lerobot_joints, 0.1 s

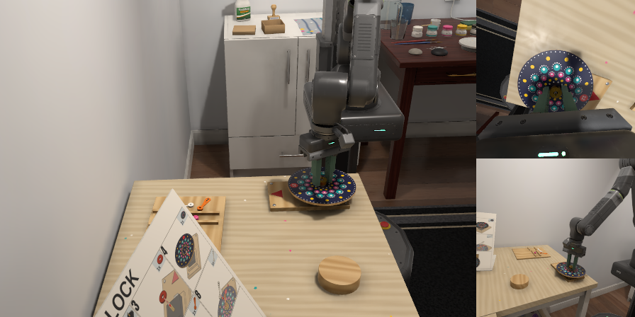R joints 12 42 100 -1 38 -36, 472 -172 55, 0 0 -100, 42 -91 0, 24. Torso joints 461. Camera 1432 -363 686, -86 -1 -51, 1 100 -3
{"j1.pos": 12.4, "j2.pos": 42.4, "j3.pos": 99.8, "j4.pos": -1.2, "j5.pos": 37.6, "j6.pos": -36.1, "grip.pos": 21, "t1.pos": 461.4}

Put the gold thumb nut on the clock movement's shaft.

{"j1.pos": 12.6, "j2.pos": 42.5, "j3.pos": 99.7, "j4.pos": -1.1, "j5.pos": 37.7, "j6.pos": -5.8, "grip.pos": 17, "t1.pos": 461.3}
